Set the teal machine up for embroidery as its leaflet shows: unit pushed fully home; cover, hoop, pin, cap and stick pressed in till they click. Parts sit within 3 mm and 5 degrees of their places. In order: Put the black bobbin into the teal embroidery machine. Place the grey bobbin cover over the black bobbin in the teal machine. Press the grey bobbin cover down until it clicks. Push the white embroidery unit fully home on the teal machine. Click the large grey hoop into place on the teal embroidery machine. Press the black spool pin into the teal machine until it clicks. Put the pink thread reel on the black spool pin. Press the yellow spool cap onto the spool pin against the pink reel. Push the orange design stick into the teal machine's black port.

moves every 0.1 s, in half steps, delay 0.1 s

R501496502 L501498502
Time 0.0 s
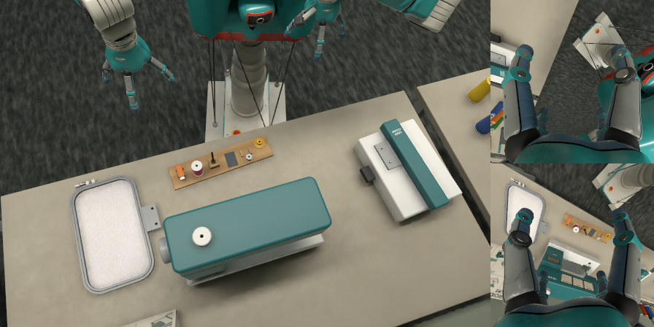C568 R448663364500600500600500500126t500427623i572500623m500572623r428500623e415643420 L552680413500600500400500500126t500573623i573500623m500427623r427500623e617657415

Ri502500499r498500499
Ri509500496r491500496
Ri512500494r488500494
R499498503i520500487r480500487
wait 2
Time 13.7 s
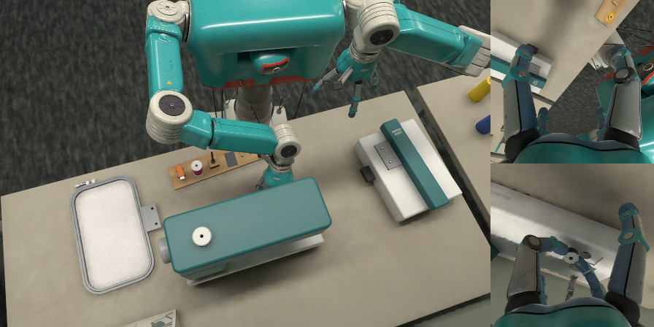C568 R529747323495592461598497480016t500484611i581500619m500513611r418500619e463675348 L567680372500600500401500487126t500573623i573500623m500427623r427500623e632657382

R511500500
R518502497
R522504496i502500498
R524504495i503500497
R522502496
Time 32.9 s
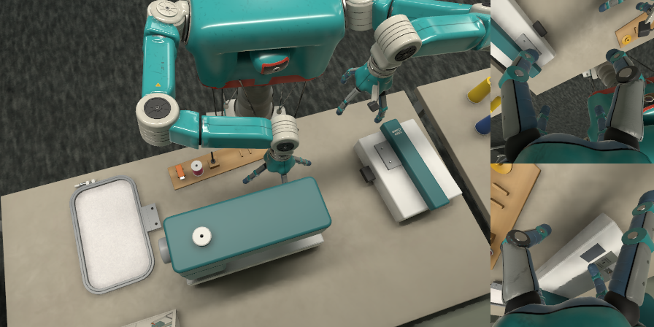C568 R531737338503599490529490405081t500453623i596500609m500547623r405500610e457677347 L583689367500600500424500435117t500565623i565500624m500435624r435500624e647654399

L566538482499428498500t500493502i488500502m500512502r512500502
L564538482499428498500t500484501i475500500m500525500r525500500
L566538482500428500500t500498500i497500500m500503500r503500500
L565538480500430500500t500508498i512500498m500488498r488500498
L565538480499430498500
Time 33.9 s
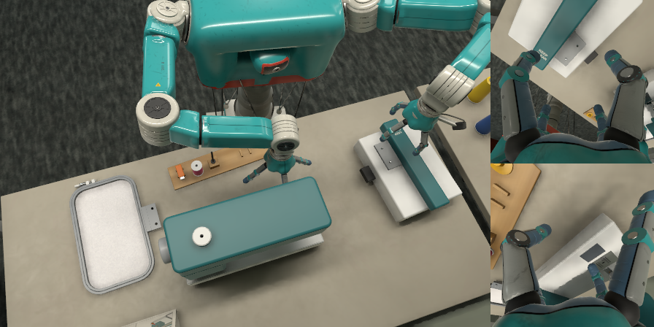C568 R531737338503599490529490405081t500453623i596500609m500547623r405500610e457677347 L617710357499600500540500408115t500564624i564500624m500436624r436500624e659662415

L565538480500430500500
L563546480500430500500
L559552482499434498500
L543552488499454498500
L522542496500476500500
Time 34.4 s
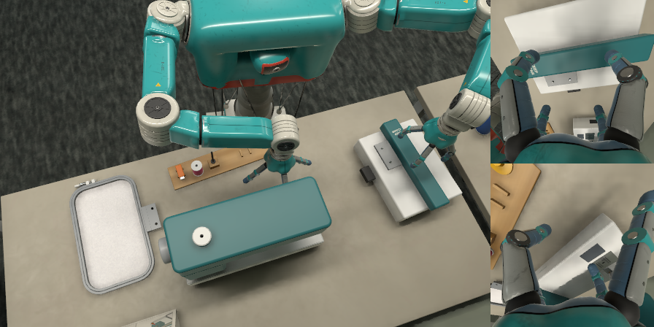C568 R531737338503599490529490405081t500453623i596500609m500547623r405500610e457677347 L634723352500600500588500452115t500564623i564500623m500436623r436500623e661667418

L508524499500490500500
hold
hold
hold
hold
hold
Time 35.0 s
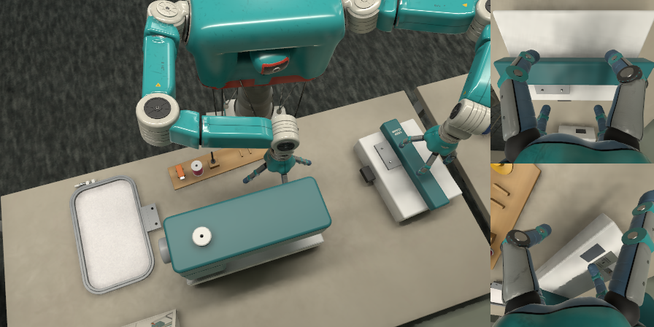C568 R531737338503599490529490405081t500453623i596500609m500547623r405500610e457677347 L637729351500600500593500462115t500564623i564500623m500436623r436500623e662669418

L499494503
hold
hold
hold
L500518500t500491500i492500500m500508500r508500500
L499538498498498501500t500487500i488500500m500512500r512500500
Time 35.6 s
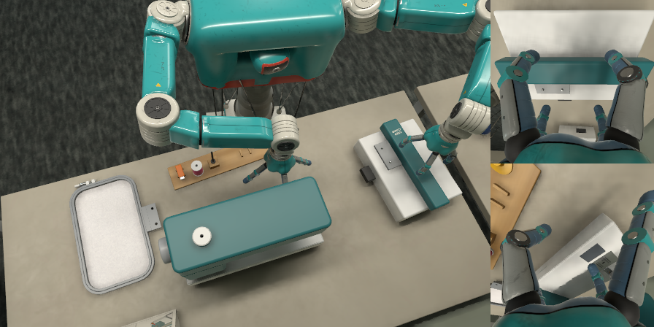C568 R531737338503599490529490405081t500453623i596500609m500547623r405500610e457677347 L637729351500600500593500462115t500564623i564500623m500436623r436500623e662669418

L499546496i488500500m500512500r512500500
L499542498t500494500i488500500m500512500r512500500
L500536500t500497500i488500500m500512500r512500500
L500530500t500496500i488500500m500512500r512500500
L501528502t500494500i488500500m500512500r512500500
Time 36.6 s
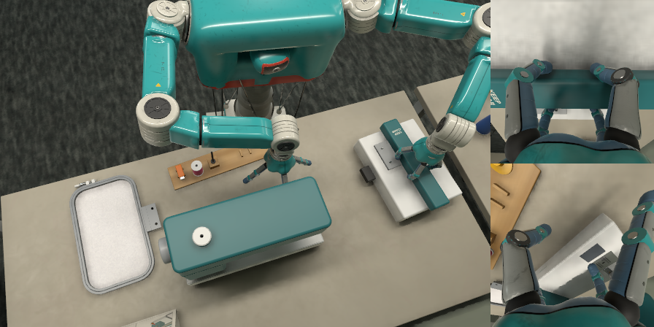C568 R531737338503599490529490405081t500453623i596500609m500547623r405500610e457677347 L637745350500600500593500463074t500541624i544500623m500454623r453500623e662673416

Lt500470488i455500479m500550476r551499476
Li456500480m499548478r548499478
Lm499547478r547499478
Lm499545479r546499479
Li457499480m499545479r546499479
Li457499480m499545479r546498479
Li457499480m499545479r546498479
Li457499480m499545479r546498479
L501494502i457498480m498545479r546498479
L501478502i457498480m498545479r546498479
L497462499i457498480m498545479r546498479
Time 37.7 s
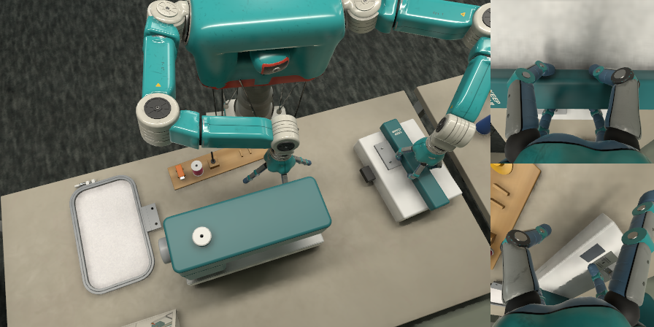C568 R531737338503599490529490405081t500453623i596500609m500547623r405500610e457677347 L637745350500600500593500463069t500540623i540500623m500458623r457500623e662673415

L484448485497502499500
L465444470
L448448453498504501500
L442468443500504500500
L437486440498506501500
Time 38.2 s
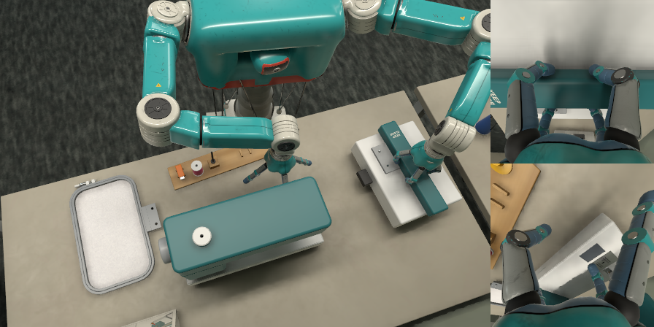C568 R531737338503599490529490405081t500453623i596500609m500547623r405500610e457677347 L630738343500600500592500461069t500540623i541500623m500458623r457500623e659673410

L438494442498506501500
L438492442498506501500
L438492442
L438494442499504498500
L440492443497506499500
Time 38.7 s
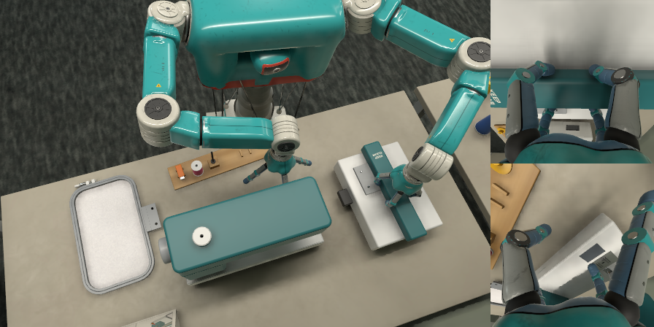C568 R531737338503599490529490405081t500453623i596500609m500547623r405500610e457677347 L614741326500600500590500457069t500540623i540500623m500458623r457500623e648677391

L443494447498506501500
L448494453498504501500
L463500469e458502469
L479502484498502501500
L494496496
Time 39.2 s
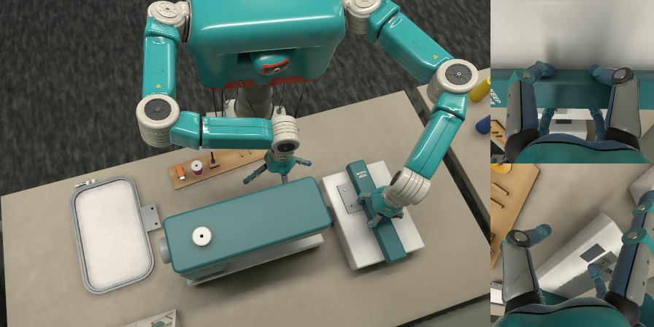C568 R531738338503599490529490405081t500453623i596500609m500547623r405500610e457677347 L602745313500600500589500453069t500540623i540500623m500458623r457500623e634681378

L499490503
hold
hold
L489490500
L481490496
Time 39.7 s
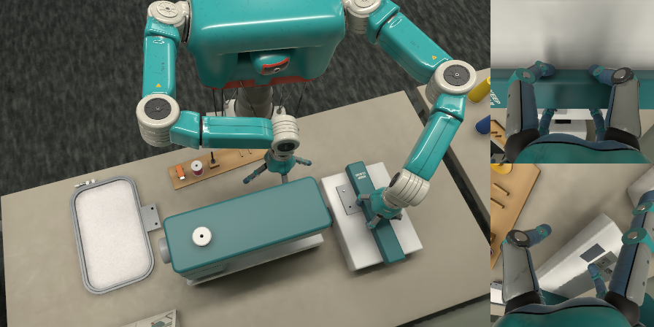C568 R531737338503599490529490405081t500453623i596500609m500547623r405500610e457677347 L602745312500600500588500453069t500540623i541500623m500458623r457500623e633681377

L474490493500498500500
L473490495
L475490497
L477490496
L477490496
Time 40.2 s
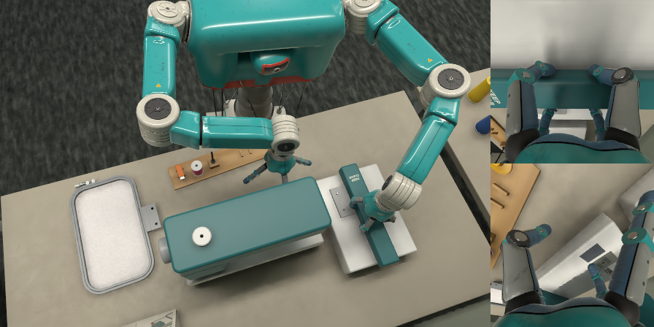C568 R531737338503599490529490405081t500453623i596500609m500547623r405500610e457677347 L597745310500600500589500454069t500540623i541500623m500458623r457500623e629682374

L476490498
L483490500
hold
hold
hold
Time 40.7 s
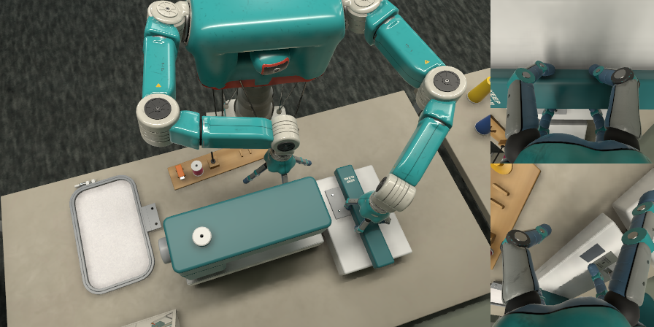C568 R531737338503599490529490405081t500453623i596500609m500547623r405500610e457677347 L593745309500600500589500454069t500540623i541500623m500458623r457500623e627682373

L492490501
L487490499
L482490498
L480490497
L480490497
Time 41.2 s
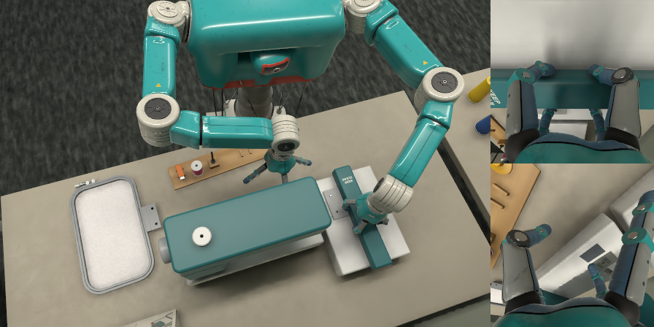C568 R531737338503599490529490405081t500453623i596500609m500547623r405500610e457677347 L591745309500600500589500454069t500540623i541500623m500458623r457500623e625682372

L482490498
L482490498
L482490498
hold
hold
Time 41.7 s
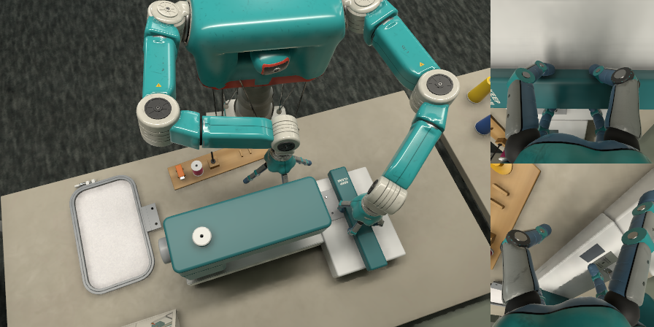C568 R531737338503599490529490405081t500453623i596500609m500547623r405500610e457677347 L588745308500600500589500454069t500540623i541500623m500458623r457500623e622682371

hold
Rt500499500i499500500m500501500r499500499
Rt500492502i494500505m500507501r505500504
Rt500486502i486500509m500517501r513500509
Rt500479500i481500512m500522500r519500511
Rt500482498i482500510m500519499r516500508
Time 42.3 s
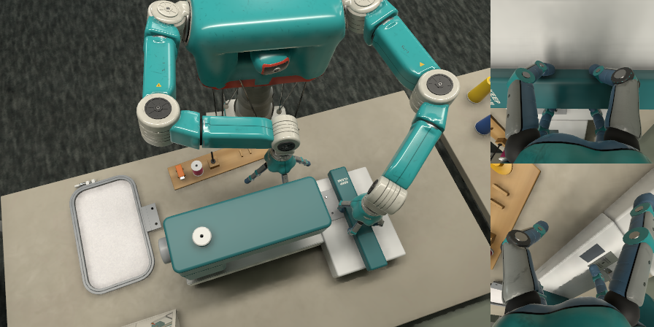C568 R531737338503599490529490405096t500445625i590500613m500554624r411500615e457677347 L588745308500600500589500454069t500540623i541500623m500458623r457500623e622682371

Rt500489498i489500506r509500503
Rt500495499m500504499r502500500
hold
hold
R472498500500504500500t500511500i491500500m500492500r507500499 L492502501t500484496i476500494m500525494r526500494
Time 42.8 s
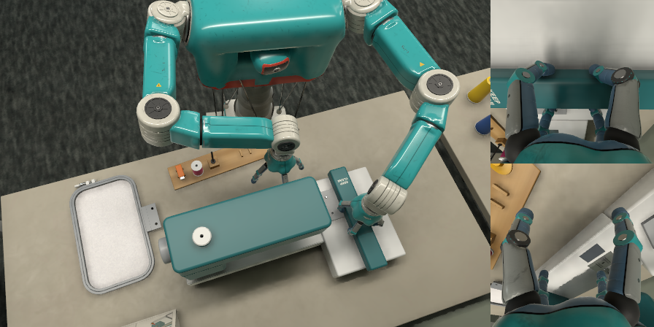C568 R531737338503599490529490405126t500427623i573500623m500573623r428500624e457677347 L588745308500600500589500454069t500540623i541500623m500458623r457500623e622682371

R445498497502508499500t500513500i488500500m500488500r512500499 L494502502t500501500i499500500m500501500r501500500
R416500493502512499500t500511500i489500500m500489500 Lt500501500i501500500m500499500r499500500
R398502489502514499500t500507499i490500499m500490499r510500499e403492509 L496500501t500502500i502500500m500498500r498500500
R388502491502516499500t500506500i489500500m500490500r512500500 L497484503t500502500i502500500m500497500r497500500
R386502492504516499500t500505500i489500500m500489500r513500500 L498464505t500507500i507500500m500493500r492500500
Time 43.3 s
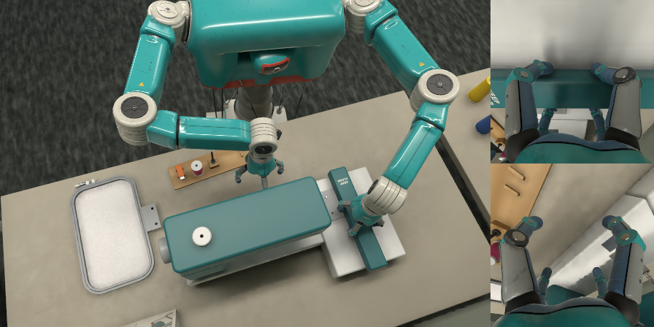C568 R512738336503600491520491402102t500442623i558500623m500557623r442500623e436676349 L588745308500600500589500454076t500544623i545500623m500455623r455500623e622682371

R387502489504516499500t500505500i488500500m500488500r513500500 L489446515t500509500i508500500m500492500r492500500
R384502488503516501500t500506500i489500500m500489500r512500500 L473442525t500508500i507500500m500495500r495500500
R387502489503516501500t500507500i488500500m500489500r512500500 L454458537501500497500t500503500i503500500r499500500
R389500489503516501500t500508500i488500500m500488500r512500500 L440478544t500499500
R386502487502516499500t500509500i488500500m500488500r512500500 L446488538i499500500
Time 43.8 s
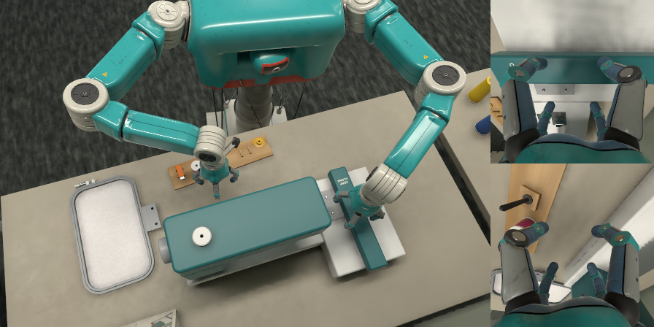C568 R484739332502600493507493400080t500450623i542500623m500543623r459500623e414676357 L582734312500600499589500454092t500554623i553500623m500449623r448500623e623676371

R386502487502516499500t500509500i489500500m500488500r507500500e426490560 L460490526
R387502489503514501500t500512500i494500500m500494500r505500500e435488561 L482494513
R386500487503514501500t500512500i496500500m500495500r504500500e443488560
R386502487503516501500t500504500i497500499m500497499r502500500 L501498502
R387500485503516501500t500507498i485500495m500485495r514500496
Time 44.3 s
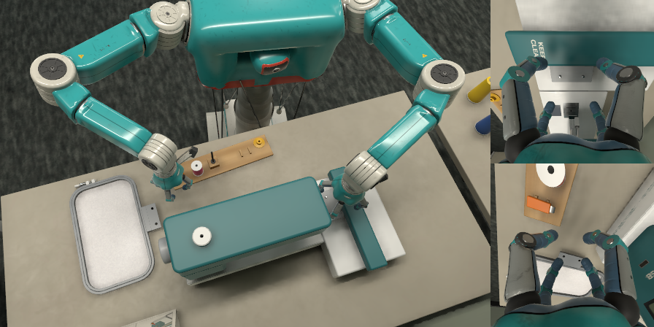C568 R454741328502600495492495400050t500466623i529500623m500529624r471500623e395674372 L573732317501600500589499454090t500552623i552500623m500449623r448500623e621674371

R386502487503516501500t500504500i499500500m500499500r501500500
R388502487503516501500t500508498i492500497m500492497r509500497
R386502487503516501500t500501501i506500502m500506502r494500502 L501496502
R386500487502516499500
R388500487501514502500r494500502
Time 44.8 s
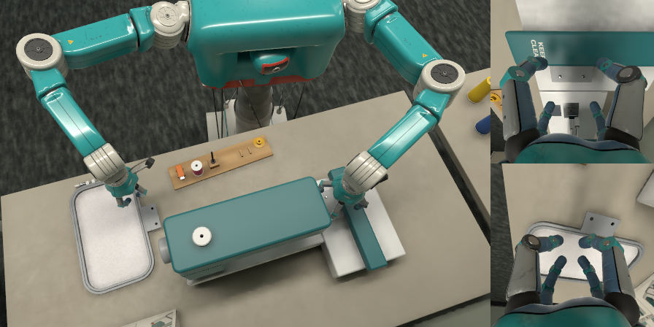C568 R424742323501600498478498403034t500474622i522500621m500521621r478500621e386673385 L573732317500600500589500454090t500552623i552500623m500449623r448500623e621674371

R388502487501514502500
R388502487503516501500
R386504487503516501500
R391510488501514502500e502508493
R401518488501514502500e506510487
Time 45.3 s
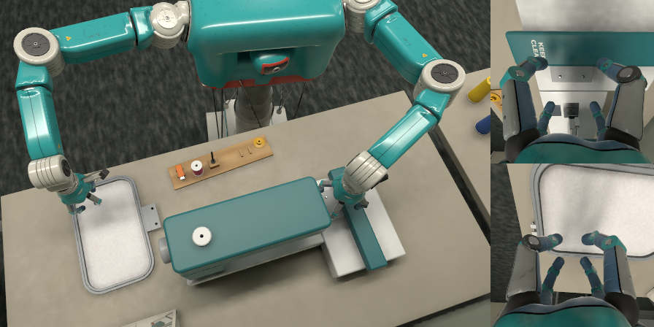C568 R393743318501600499464500407042t500472623i527500623m500527623r473500623e383674389 L573732317500600500589500454090t500552623i552500623m500449623r448500623e621674371

R426526491501510502500
R458530497
R483518500500502500500
R496504501
hold
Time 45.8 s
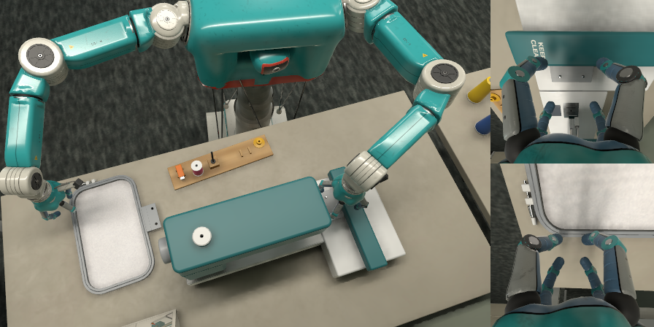C568 R377750316500600500457500410042t500472623i527500623m500527623r473500623e384678386 L573732317500600500589500454090t500552623i552500623m500449623r448500623e621674371

hold
R503514497
R507530491499502503500
R511540489
R509538490500502500500
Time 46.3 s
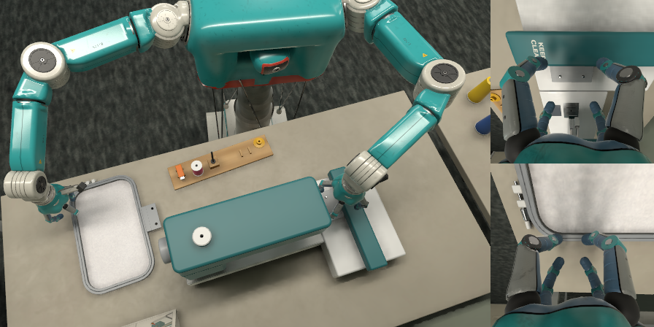C568 R378754315499600500456500410042t500472623i527500623m500527623r473500623e385679385 L573732317500600500589500454090t500552623i552500623m500449623r448500623e621674371

R506534493
R503528497
R502522499
R501516502
R499508503
